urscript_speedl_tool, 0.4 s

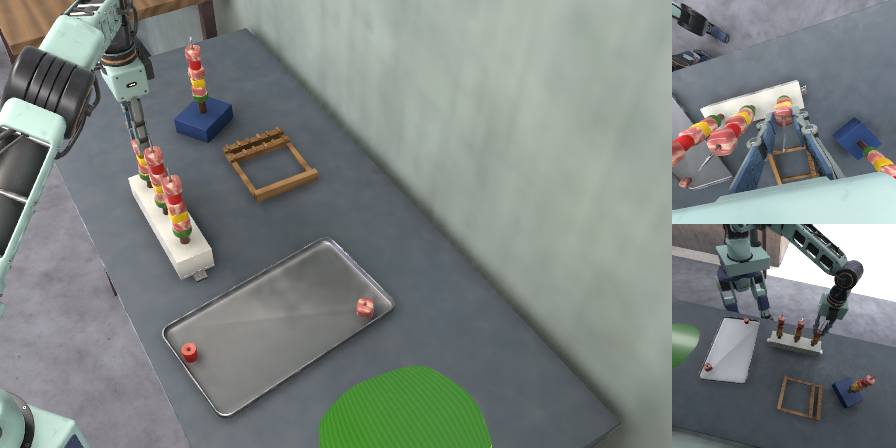R -376 865 1034, 0 100 -1, -51 1 86, 28. Base. Camera 1042, 0 73 68, 100 -1 0

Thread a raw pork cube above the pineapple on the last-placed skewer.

speedl(in_tool([0.001, 0.000, 0.020, 0.01, 0.01, 0.00]), a=5)
rq_move(212)
set_base([0.000, 0.000, 0.000])
